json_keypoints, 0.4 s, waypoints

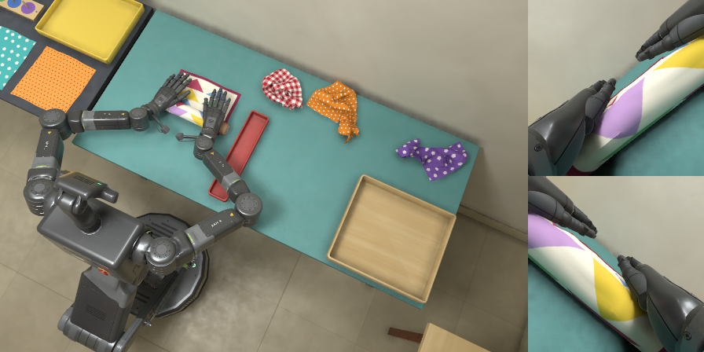R 654 -73 -3, 50 11 -86, 84 19 51, 28, tips 51 105 74, 27 143 97, 4 154 102, -17 145 98, -40 123 85. L 654 90 -3, 51 -11 -86, -84 17 -52, 29, tips 55 -104 74, 27 -143 96, 4 -153 102, -18 -145 98, -40 -123 85. Base. Camera 71 -559 1626, 25 11 -96, 43 -90 1
{"right": {"points": [594.3, -87.0, 100.3, 634.2, -77.9, -15.1, 674.7, -68.9, 9.7], "thumb": [50.9, 105.1, 74.3], "index": [26.9, 143.1, 97.1], "middle": [4.3, 153.8, 101.7], "ring": [-17.5, 144.6, 97.6], "little": [-40.1, 122.6, 85.1]}, "left": {"points": [593.9, 103.2, 99.9, 633.7, 94.1, -15.6, 675.3, 85.8, 10.0], "thumb": [54.7, -103.9, 74.4], "index": [26.8, -143.5, 96.4], "middle": [4.1, -153.2, 101.9], "ring": [-17.8, -144.6, 97.8], "little": [-39.7, -122.7, 84.7]}, "base": [0.0, 0.0, 0.000]}

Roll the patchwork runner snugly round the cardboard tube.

{"right": {"points": [594.4, -86.9, 99.7, 634.3, -78.0, -15.7, 675.0, -68.8, 9.3], "thumb": [50.4, 104.8, 74.4], "index": [27.0, 143.3, 97.0], "middle": [4.4, 153.2, 102.1], "ring": [-18.0, 144.6, 97.8], "little": [-40.2, 122.3, 85.5]}, "left": {"points": [585.2, 102.7, 107.9, 625.2, 94.1, -7.6, 666.9, 85.7, 18.2], "thumb": [55.0, -103.7, 74.5], "middle": [4.0, -153.3, 101.8], "ring": [-17.6, -143.7, 98.3]}, "base": [0.1, 0.1, 0.000]}
